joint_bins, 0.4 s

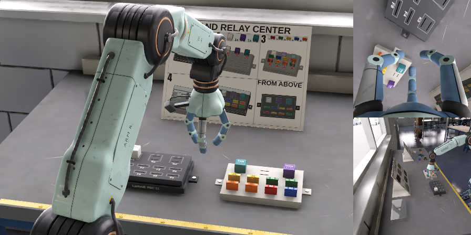R joints 4 27 82 1 59 -11, 540 -32 94, 0 1 -100, 99 13 0, 40, tips 0 -28 146, 24 14 146, -24 14 146. Torso joints 172. Base. Camera -665 -417 844, 82 31 -47, 34 -94 -3

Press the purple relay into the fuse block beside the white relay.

161 144 101 135 141 92 71 128 128 128 128 128 128 128 128 128 128 128 128 128
